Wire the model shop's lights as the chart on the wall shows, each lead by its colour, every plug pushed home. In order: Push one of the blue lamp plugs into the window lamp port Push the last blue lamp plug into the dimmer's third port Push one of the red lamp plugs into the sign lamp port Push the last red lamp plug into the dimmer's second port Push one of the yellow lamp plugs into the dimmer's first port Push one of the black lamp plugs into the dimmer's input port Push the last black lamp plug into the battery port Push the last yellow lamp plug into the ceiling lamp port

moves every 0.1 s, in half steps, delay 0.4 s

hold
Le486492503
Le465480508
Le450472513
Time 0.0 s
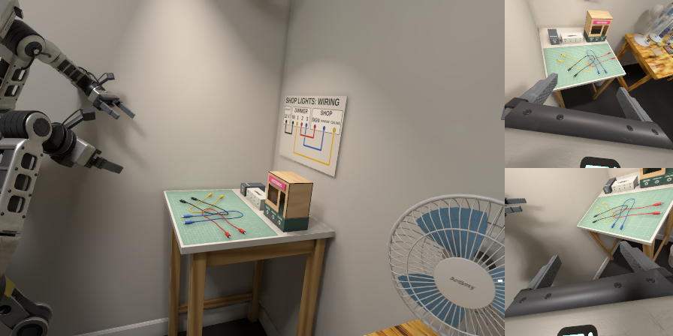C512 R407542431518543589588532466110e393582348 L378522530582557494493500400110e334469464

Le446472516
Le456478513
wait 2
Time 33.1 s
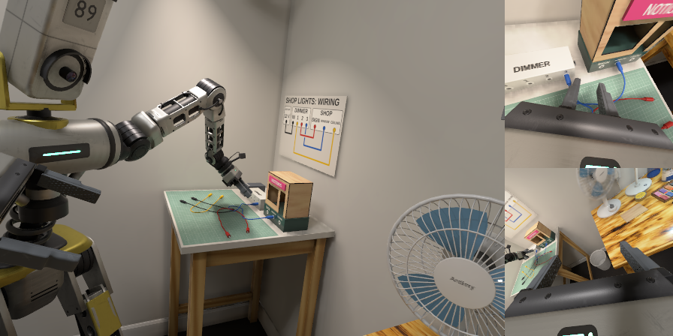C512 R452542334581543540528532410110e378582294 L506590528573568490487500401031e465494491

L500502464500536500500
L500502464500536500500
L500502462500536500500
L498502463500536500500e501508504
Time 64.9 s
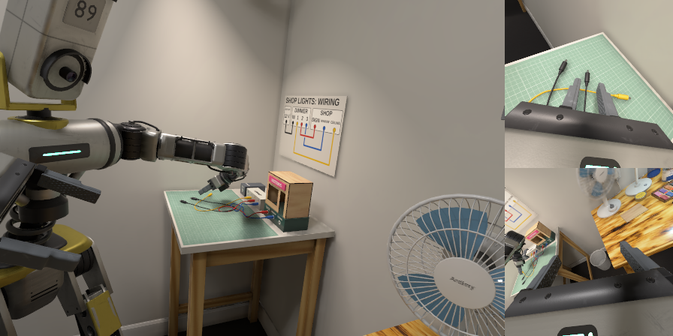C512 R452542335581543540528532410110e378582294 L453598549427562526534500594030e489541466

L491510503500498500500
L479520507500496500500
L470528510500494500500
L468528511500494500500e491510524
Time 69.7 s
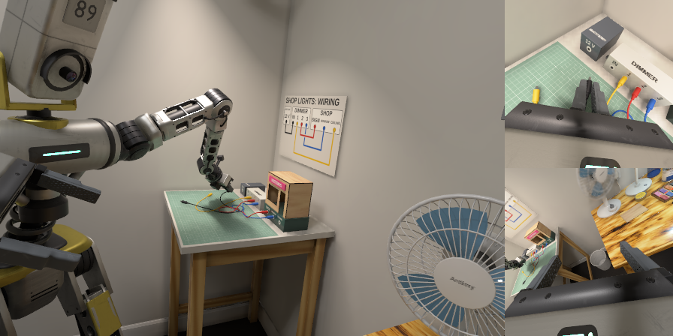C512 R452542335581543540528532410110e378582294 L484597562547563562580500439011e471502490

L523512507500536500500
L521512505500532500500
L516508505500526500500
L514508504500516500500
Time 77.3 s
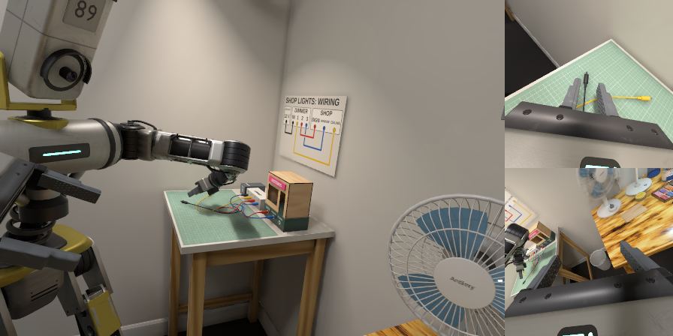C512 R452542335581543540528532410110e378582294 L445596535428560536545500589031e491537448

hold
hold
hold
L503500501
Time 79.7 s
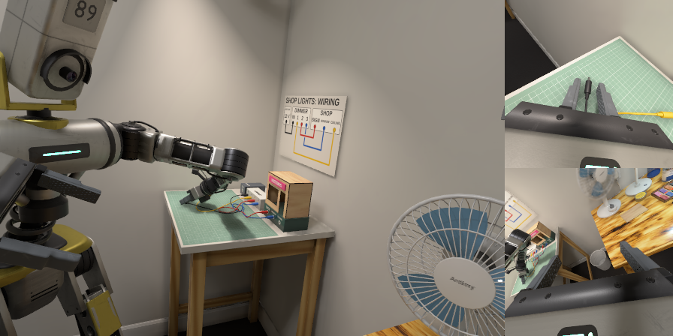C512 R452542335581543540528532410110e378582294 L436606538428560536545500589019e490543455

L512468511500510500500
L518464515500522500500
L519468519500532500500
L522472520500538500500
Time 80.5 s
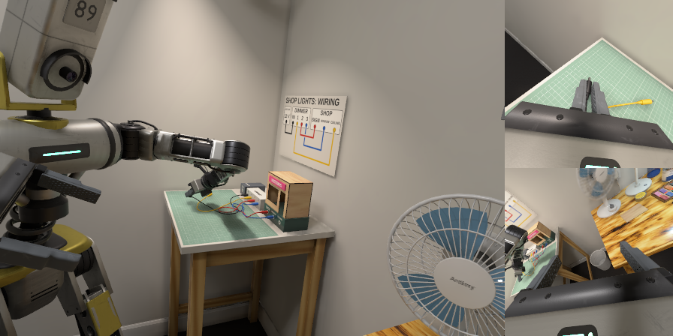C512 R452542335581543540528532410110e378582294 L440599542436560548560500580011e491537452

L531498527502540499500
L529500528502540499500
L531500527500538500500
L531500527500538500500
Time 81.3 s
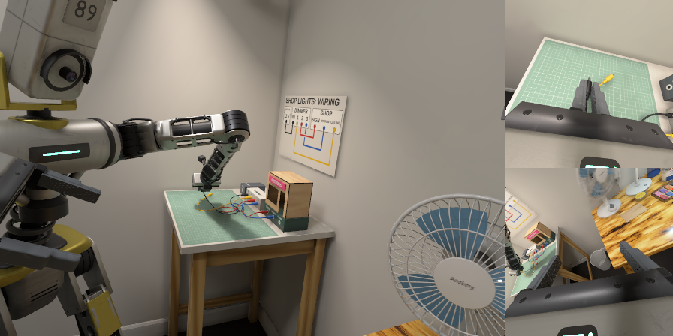C512 R452542335581543540528532410110e378582294 L452595554472560575594500534011e489516460

L531500527499540498500
L531502527499538498500
L531502527502538499500
L531500527502538499500
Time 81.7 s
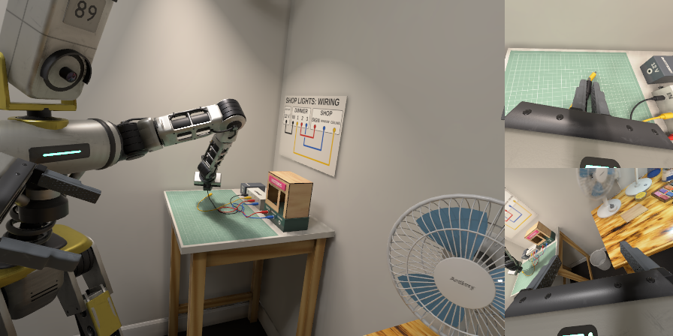C512 R452542335581543540528532410110e378582294 L459596560494560580600501506011e484509472

L528500526500538500500
L528500526500538500500
L530500526500538500500
L531500527500538500500
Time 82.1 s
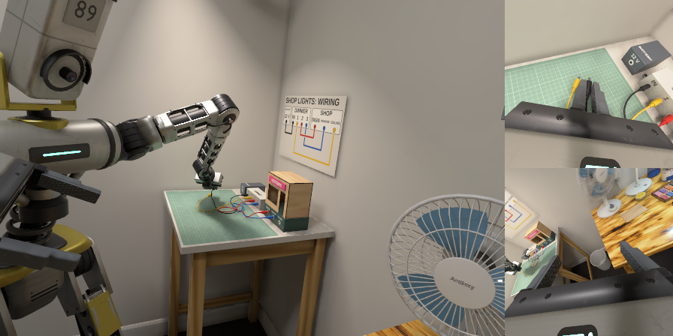C512 R452542335581543540528532410110e378582294 L465596566518560578597500478011e477506483

L531502527500540500500
L530502526500540500500
L529504524500538500500
L529506524500538500500
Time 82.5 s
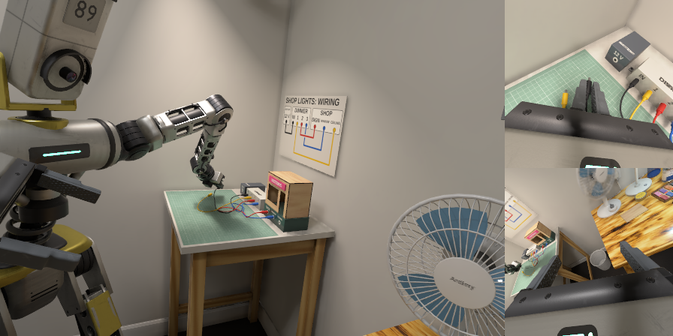C512 R452542335581543540528532410110e378582294 L472596571539560570587500451011e472506492

L531508521499538498500
L531510521500538500500
L532512519500536500500
L526514514500532500500
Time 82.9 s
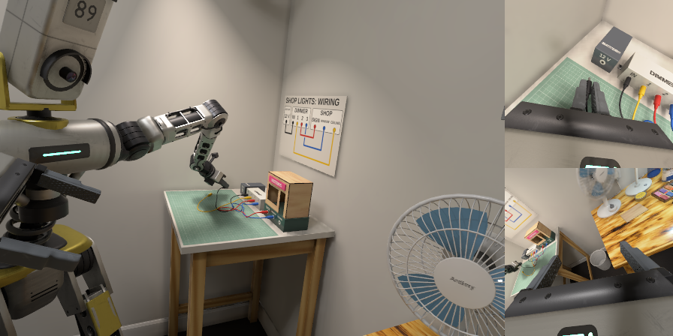C512 R452542334581543540528532410110e378582294 L478597577557560556570500428011e467511499

L520512510502524499500
L517512507502514499500
L516510505500508500500
L510506505
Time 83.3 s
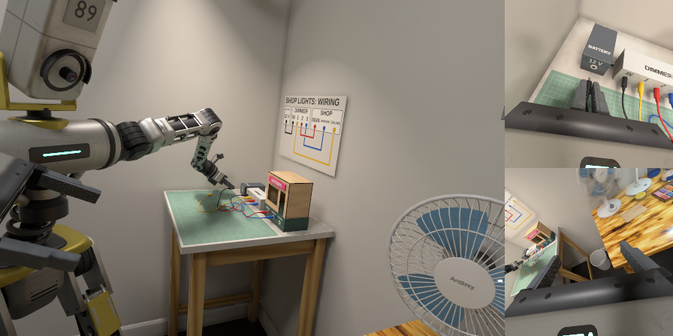C512 R452542335581543540528532410110e378582294 L485599581570560538547500412011e462518507

hold
hold
hold
hold
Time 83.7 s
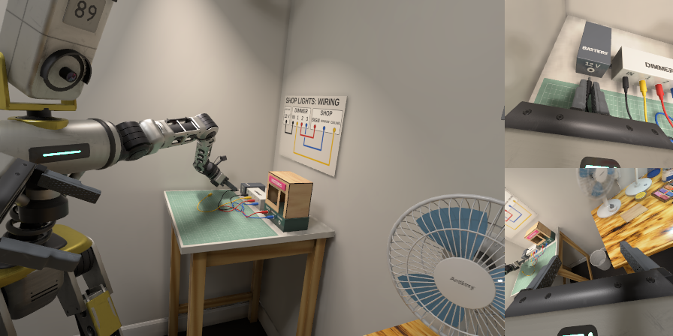C512 R452542335581543540528532410110e378582294 L489602583574560530538500407011e458523510

hold
L512500504
L522500507
L522500509
L517500507
L515500507
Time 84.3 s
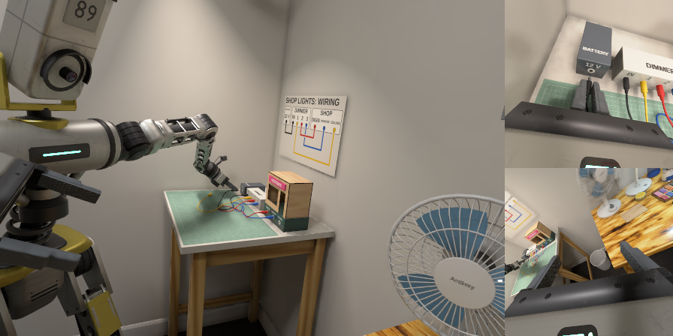C512 R452542335581543540528532410110e378582294 L489602583574560531538500408011e458524510

L518500509
L520500508
L520500510
L518500509
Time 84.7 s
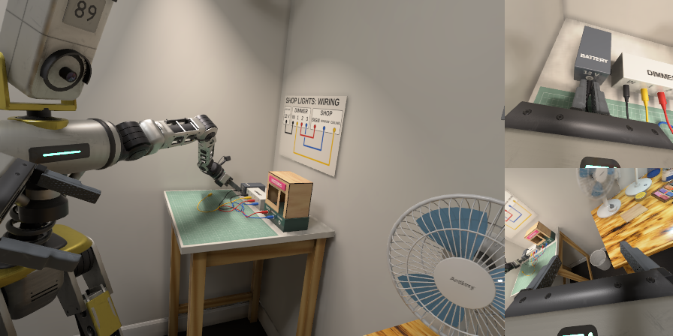C512 R452542334581543540528532410110e378582294 L493602584574560530538500408011e457525511

L513498506
L505498502
L500498500
L498498501
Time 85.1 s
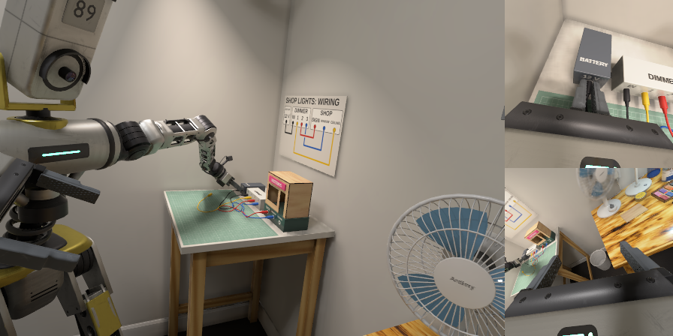C512 R452542334581543540528532410110e378582294 L495602585573561530538500407011e457525511

hold
hold
L500498500501500497516
hold
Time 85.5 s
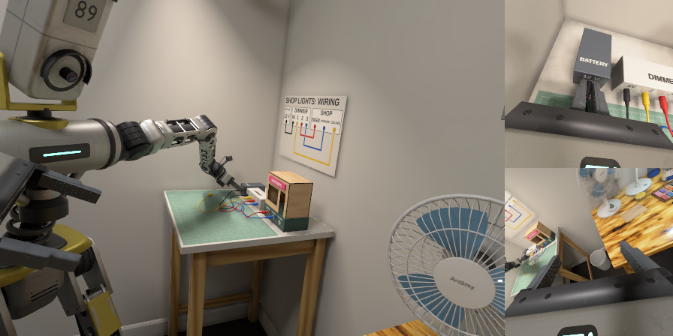C512 R452542335581543540528532410110e378582294 L495602585574560530538500408011e457525511

hold
hold
L492490496498498501504
L482472491499496503500
L472456486501488502500
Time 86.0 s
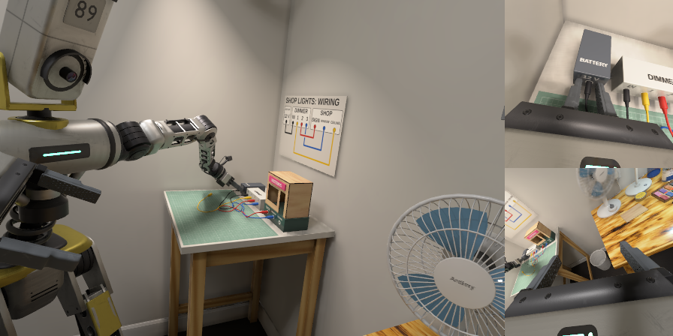C512 R452542335581543540528532410110e378582294 L495601585574559531538500408027e457525511

L459450480499474503500
L448458473497466503500
L442472467498462505500
L436488463498460505500
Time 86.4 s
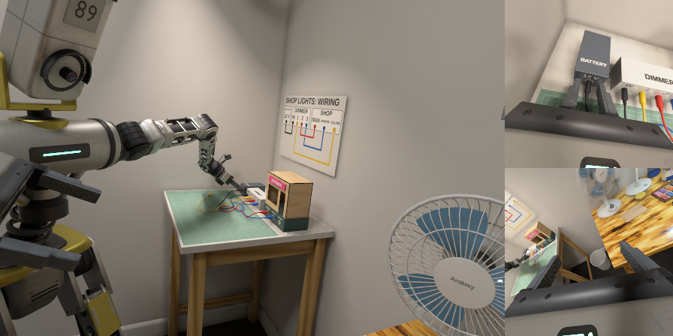C512 R452542335581543540528532410110e378582294 L493599585573560531539500408031e459523509

L437498458497462503500
L436504456495462504500
L436506456495462504500
L437508458495462504500
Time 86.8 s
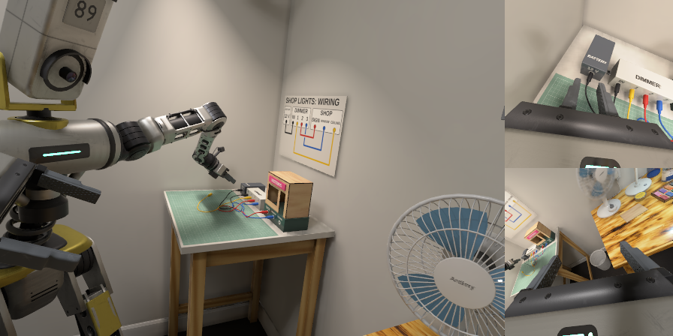C512 R452542334581543540528532410110e378582294 L483590579563562546559500419031e467511500

L437512458495462504500
L446520466495464504500
L463530479496470501500
L480534492498480501500
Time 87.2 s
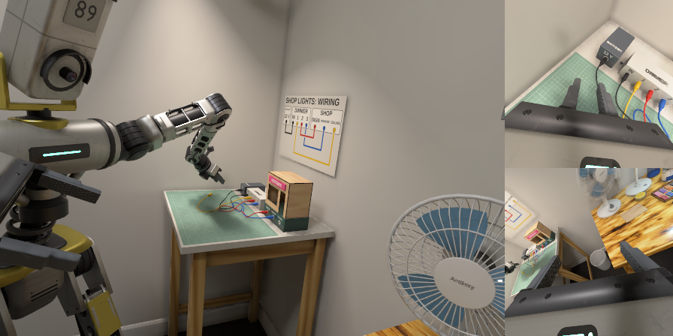C512 R452542335581543540528532410110e378582294 L469590570546565560580500439031e471505492

L491532499498490501500
L498520501
L500510500
hold
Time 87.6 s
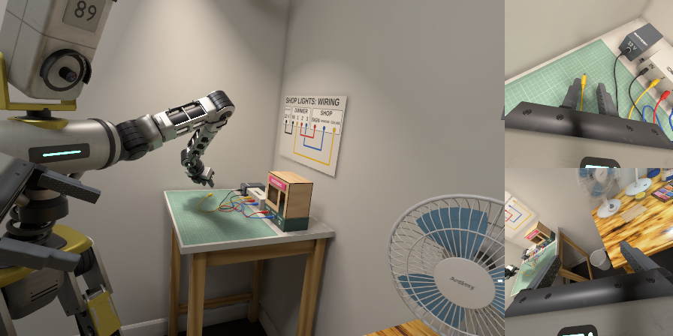C512 R452542334581543540528532410110e378582294 L458594563528568568592500462031e473504488

hold
hold
L504508511
L508520523
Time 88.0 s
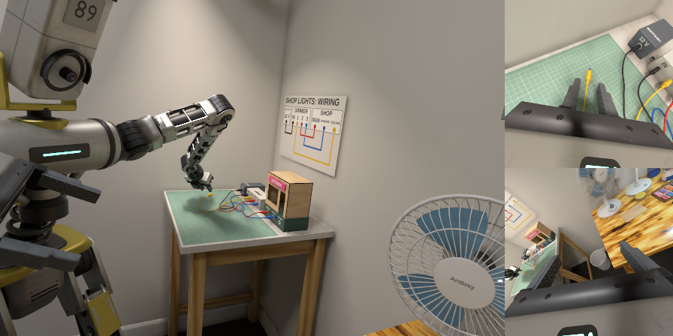C512 R452542335581543540528532410110e378582294 L457599563525568569594500466031e473506489

L510528528
L510528530
L508522525
L506516517
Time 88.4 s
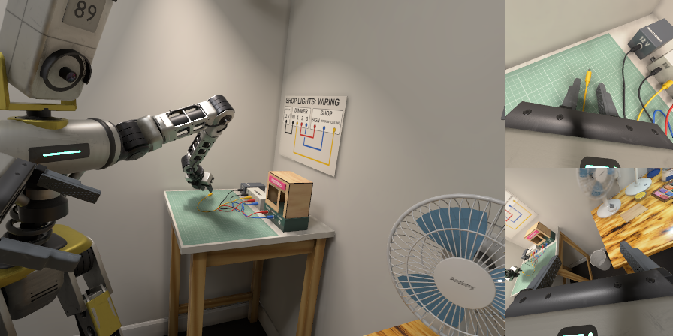C512 R452542334581543540528532410110e378582294 L457600564525568569594500466031e473507490

L503510509
L502506506
hold
hold
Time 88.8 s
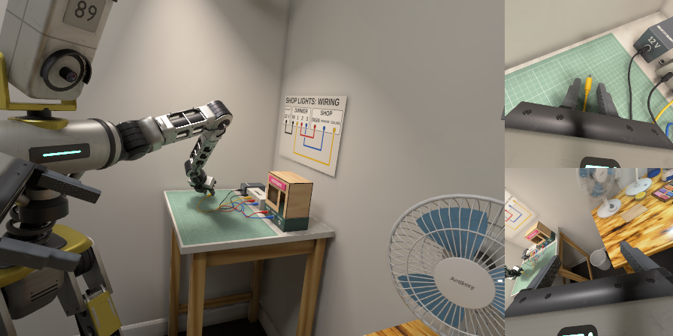C512 R452542335581543540528532410110e378582294 L459605570525568569594500466031e471511495

L500500500500500500469
hold
hold
hold
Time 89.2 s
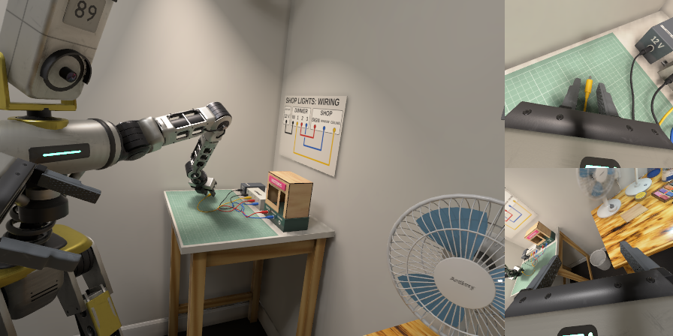C512 R452542335581543540528532410110e378582294 L460607571525568569594500466031e471512496

L502496499
L507478491500502500500
L516458480500506500500
L535448454500514500500
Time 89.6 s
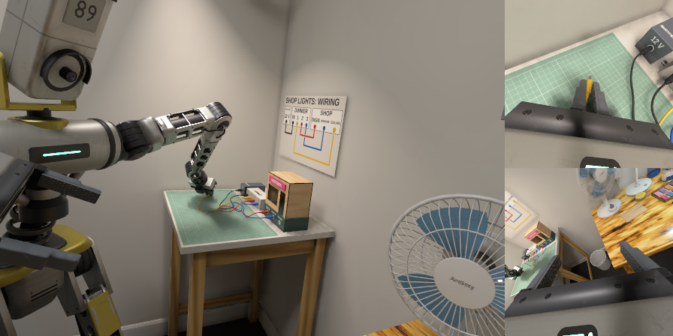C512 R452542335581543540528532410110e378582294 L460607571525568569594500466011e471512496

L551452434500522500500
L561470420500524500500
L565492412500526500500
L565502408500526500500
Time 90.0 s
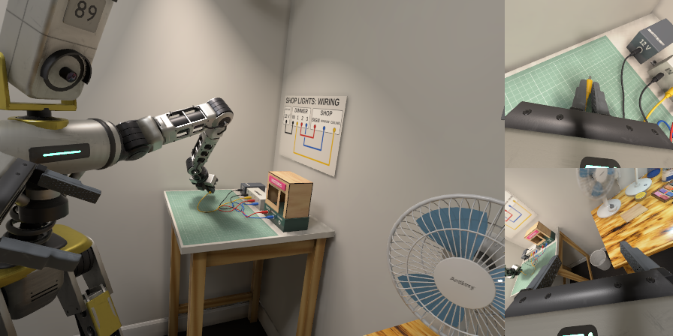C512 R452542335581543540528532410110e378582294 L462601568527568568593500463011e472509493

L565502408500526500500
L565502408500524500500
L567502407500524500500
L567502407498526501500
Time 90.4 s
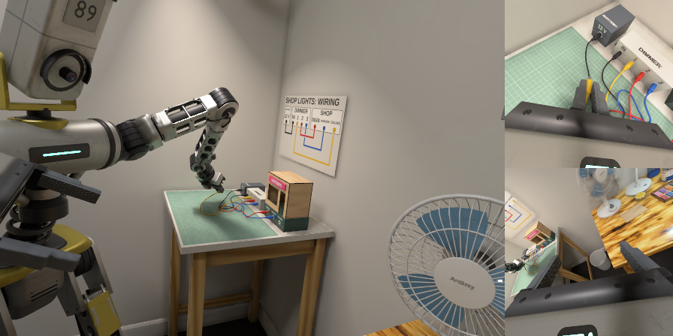C512 R452542335581543540528532410110e378582294 L475596550539568562585500447011e476501480

L565502408498526501500
L566502409500526500500
L565502408500526500500
L565502408500524500500
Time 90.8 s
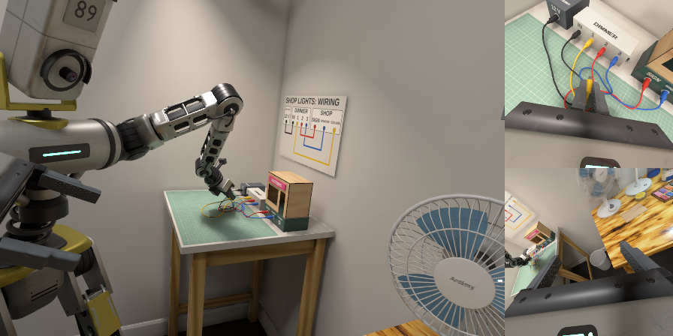C512 R452542335581543540528532410110e378582294 L490596530550568554574500432011e481498467

L566502409500524500500
L569504411500526500500
L569508417498526501500
L565516444498522501500
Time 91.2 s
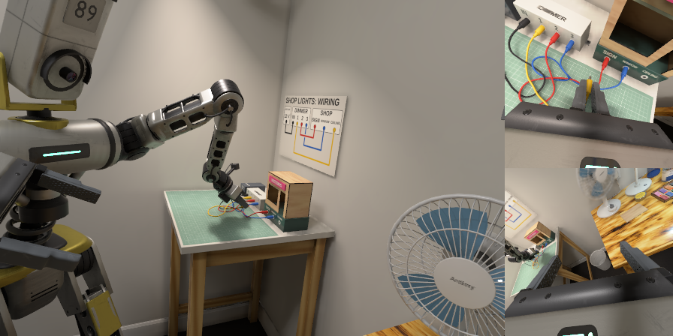C512 R452542335581543540528532410110e378582294 L504596510559568544559500420011e482496453

L559524473499516498500
L542524494499510498500
L526518502
L512508504
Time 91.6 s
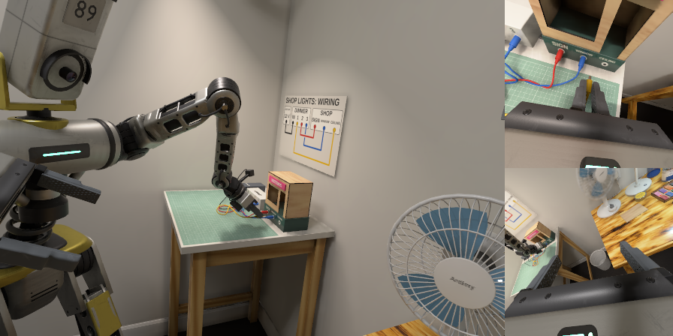C512 R452542334581543540528532410110e378582294 L518597492565568532544500410011e482496441

hold
hold
hold
L510498503
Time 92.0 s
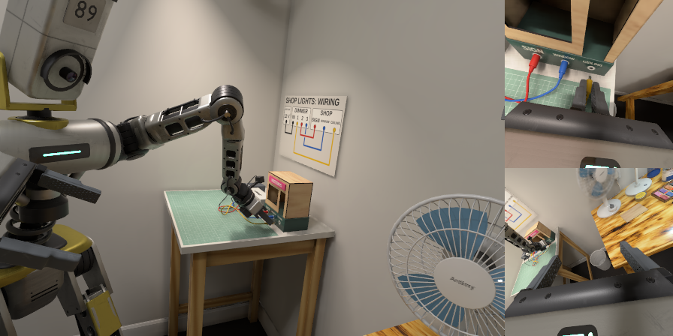C512 R452542335581543540528532410110e378582294 L526602491568568528538500408011e484501441

L520498508
L522498509
L519500506
L517500507
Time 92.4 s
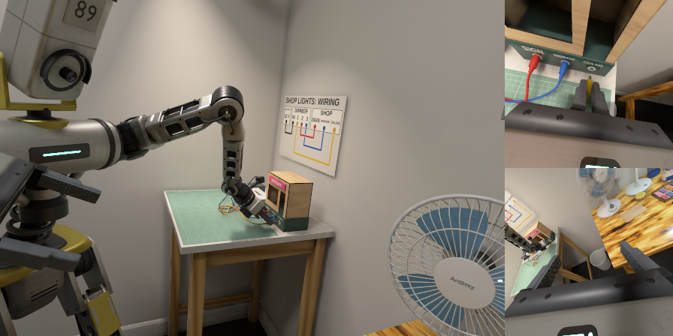C512 R452542335581543540528532410110e378582294 L527602491568568528538500408011e484501442

L517500507
L520500508
L520500508
L517500507
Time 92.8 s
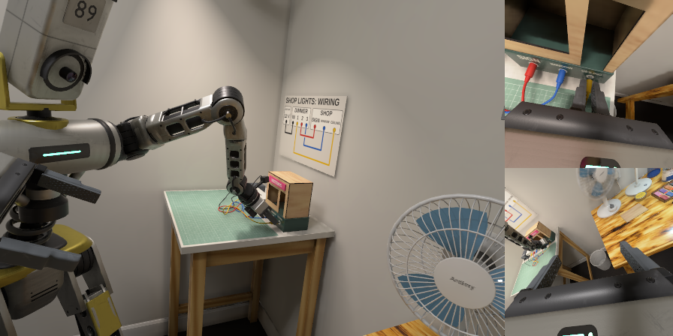C512 R452542335581543540528532410110e378582294 L531602493567568528538500408011e484501443

L512500504
L505500502
L500500500
L497500499
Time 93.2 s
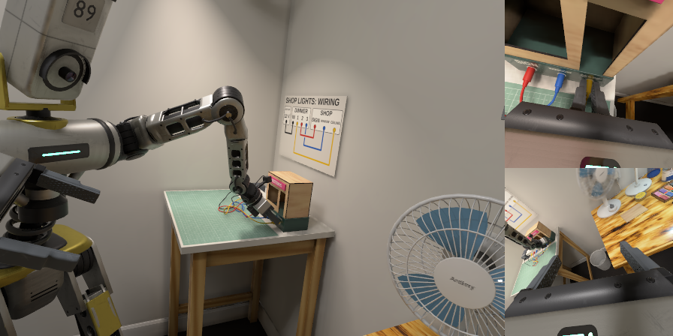C512 R452542334581543540528532410110e378582294 L532602494567569528538500408011e484501445

hold
hold
L497500499500500500516
hold
L500498500
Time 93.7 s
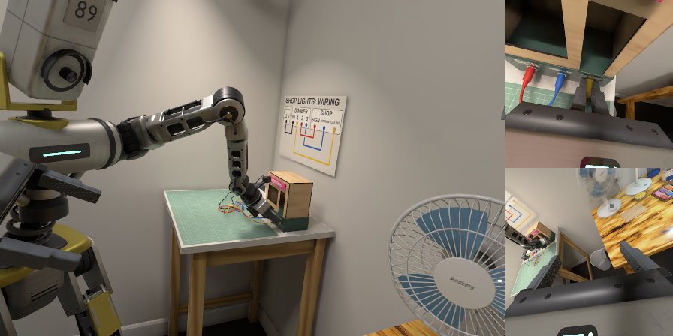C512 R452542335581543540528532410110e378582294 L532602494568568528538500408011e485502444

hold
L495490498500500500504
L482476491
L468458486
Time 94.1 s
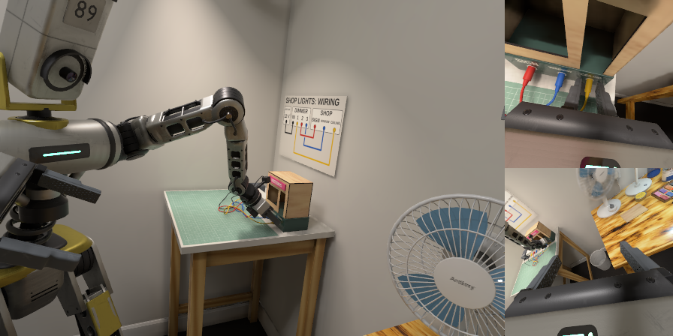C512 R452542335581543540528532410110e378582294 L532602494568568528538500408027e485502444

L453442480
L441438476500500500524
L434440474
L439448477
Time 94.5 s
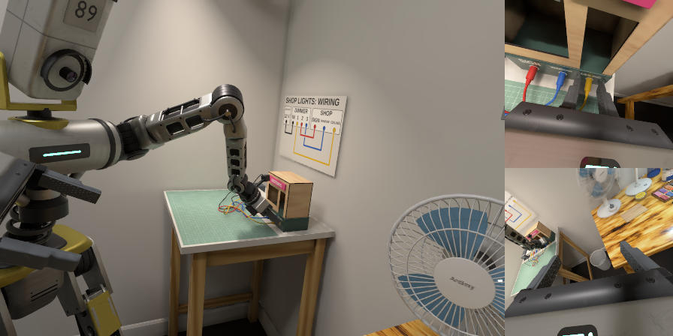C512 R452542335581543540528532410110e378582294 L531600493568568528538500408031e483499443

L449460480
L463472483
L475480490
L485488494
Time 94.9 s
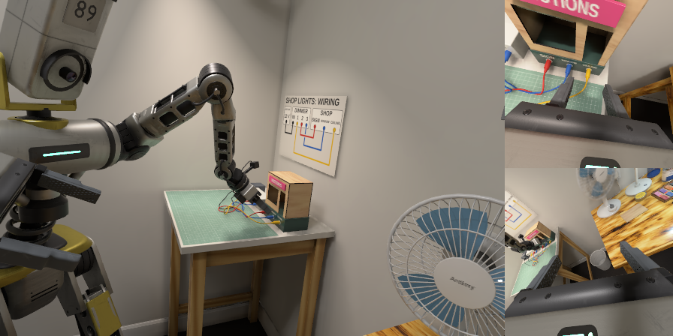C512 R452542335581543540528532410110e378582294 L519587488568568528538500408055e475486438

hold
hold
hold
hold
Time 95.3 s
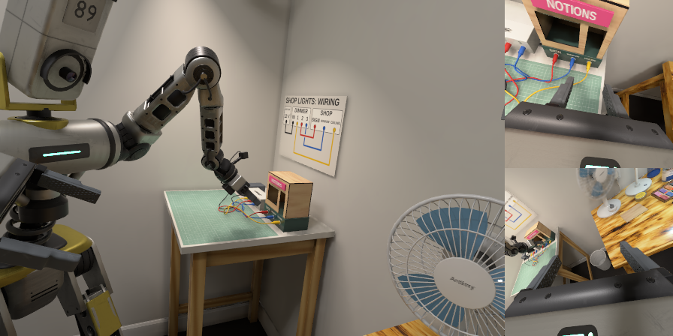C512 R452542334581543540528532410110e378582294 L510580484568568528538500408055e467479434

hold
hold
hold
hold
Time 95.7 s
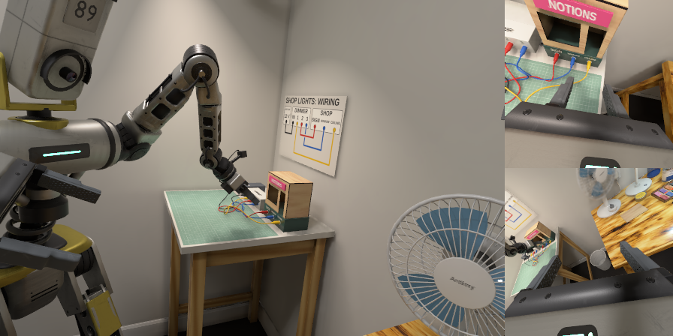C512 R452542335581543540528532410110e378582294 L509579484568568528538500408055e467479434

hold
hold
hold
hold
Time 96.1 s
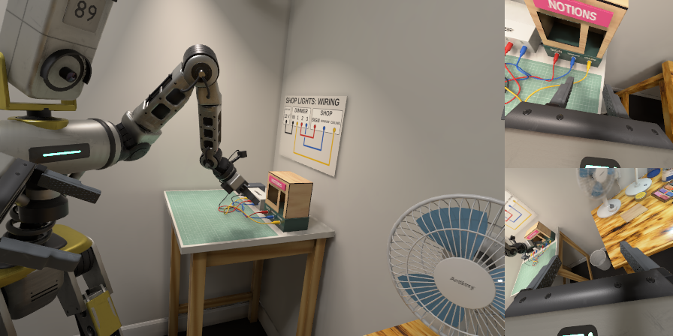C512 R452542335581543540528532410110e378582294 L509579484568568528538500408055e467479434

hold
hold
hold
hold
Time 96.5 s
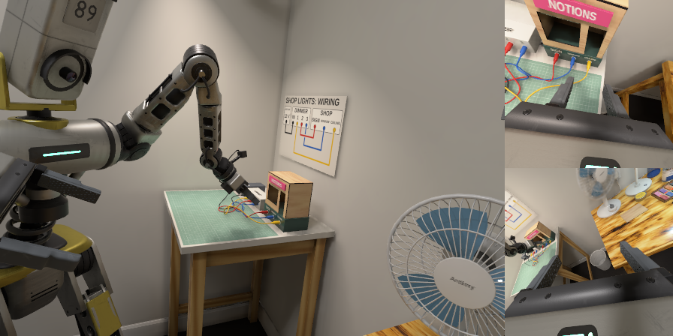C512 R452542335581543540528532410110e378582294 L509579484568568528538500408055e467479434

done
